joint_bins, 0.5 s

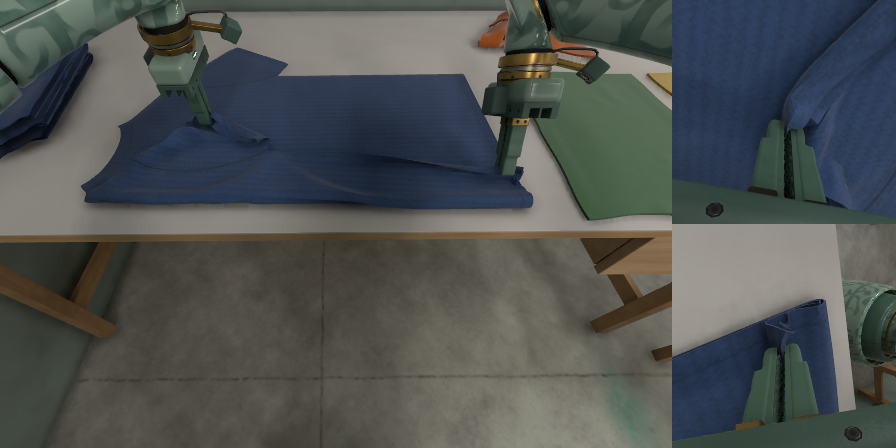R joints 119 27 -115 56 -109 137 -117, 583 -263 831, -53 0 -85, -85 -1 53, 4. L joints 108 25 -83 55 120 -113 -23, 708 232 837, 6 0 -100, -100 -1 -6, 3. Torso joints 146. Base. Head 0 54. Camera 234 0 1165, 58 0 -81, 0 -100 0

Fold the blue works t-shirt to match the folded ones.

128 128 128 128 128 128 128 8 128 128 128 128 127 129 127 3 128 128 128 128 128 128
